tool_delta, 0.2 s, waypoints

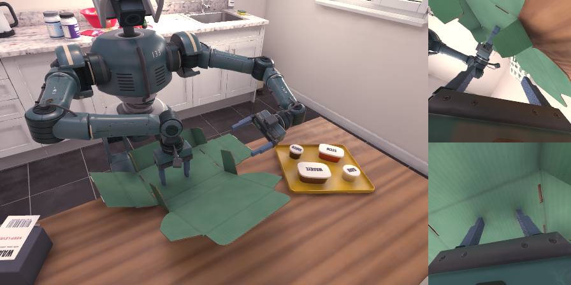R -108 608 596, 1 100 -1, -86 0 -50, 71. L 114 488 652, -86 20 -47, 51 28 -81, 100. Base. Camera 1473, 2 61 79, 100 -3 0

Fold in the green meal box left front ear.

R501499509501499503501 L501501500 B500500500
